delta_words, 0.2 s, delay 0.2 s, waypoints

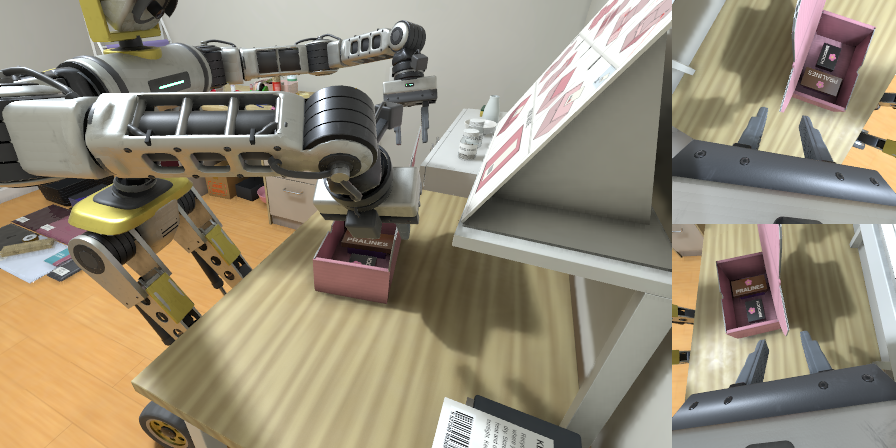R 62 258 409, 29 79 54, 94 -13 -32, 45. L 162 250 763, 6 90 -44, -98 13 13, 45. Base. Camera 473, -1 52 85, 100 1 0

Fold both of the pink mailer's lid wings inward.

R right 7 down 9 away 8 tipaway 1 ccw 3 tipright 1 L down 14 near 9 cw 7 tipright 1 B500500500
